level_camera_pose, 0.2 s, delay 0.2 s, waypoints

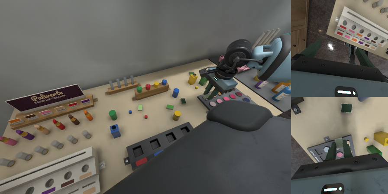R 298 395 345, -2 100 2, -30 -2 95, 21. L -421 275 -101, 0 100 0, 85 0 53, 110. Base. Head -32 50. Camera 1253, 0 77 64, 100 0 0
R574599336498600502470498595021 L395569225500600500585500553110 B500500500 E500500

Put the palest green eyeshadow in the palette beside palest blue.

R590602318498600501470498595019 E502500
